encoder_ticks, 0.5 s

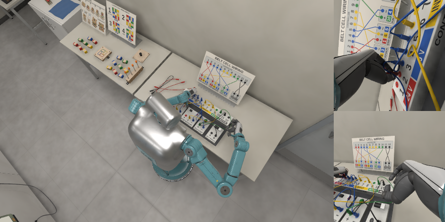R joints -30 61 53 131 98 -60 38, 376 -323 1061, 7 71 -70, 100 -9 0, 9, tips 17 30 106, 18 64 108, 7 44 75. L joints 32 7 -44 115 -19 -96 8, 499 95 909, 26 43 -86, -93 36 -10, 0, tips 14 -37 124, 16 -59 126, 7 -45 64. Torso joints 298. Base. Camera -136 -397 2387, 23 34 -91, 62 -77 -13
1702,2741,2647,3542,3166,1367,2478,9,17,30,106,18,64,108,7,44,75,2414,2123,1546,3357,1835,951,2144,0,14,-37,124,16,-59,126,7,-45,64,298,0,0,2048

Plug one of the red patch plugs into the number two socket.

1702,2741,2646,3541,3167,1368,2478,9,17,30,106,18,64,108,7,44,75,2411,2125,1547,3354,1836,955,2147,0,17,-53,119,19,-42,120,7,-45,63,298,0,0,2048
